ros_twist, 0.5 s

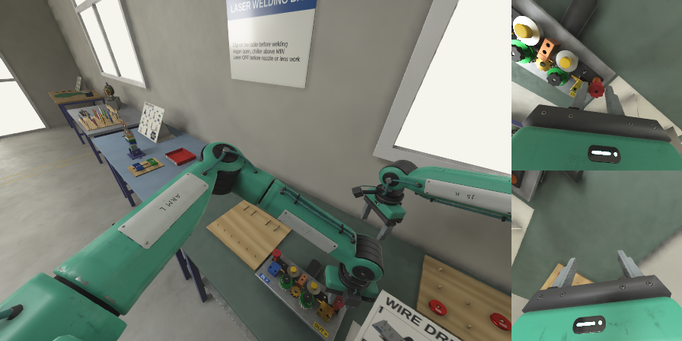R 647 -248 191, 0 0 -100, 93 37 0, 78. L 424 -142 103, -1 0 -100, 4 -100 0, 34. Base. Camera 143 21 688, 81 22 -55, 26 -96 0

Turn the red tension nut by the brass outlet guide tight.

right_twist: {linear: {x: 0.000, y: 0.000, z: 0.000}, angular: {x: 0.00, y: 0.00, z: 0.00}}
right_gripper: {position: 0.078}
left_twist: {linear: {x: 0.001, y: 0.001, z: 0.000}, angular: {x: 0.02, y: 0.00, z: 1.94}}
left_gripper: {position: 0.034}
cmd_vel: {linear: {x: 0.000, y: 0.000}, angular: {z: 0.000}}
